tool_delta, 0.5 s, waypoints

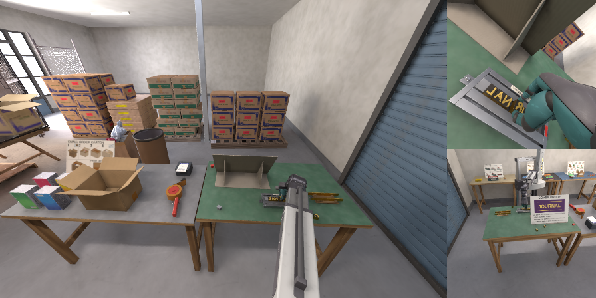R 363 739 661, -1 100 -9, 6 9 99, 4, tips 15 29 122, 15 64 122, 7 33 70, -8 29 65, -17 31 56. Base. Camera 786, 0 51 86, 100 0 0

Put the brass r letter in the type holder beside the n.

R500501507492501500496t501514495i502486497m500500500r500500498l500500501 B500500500
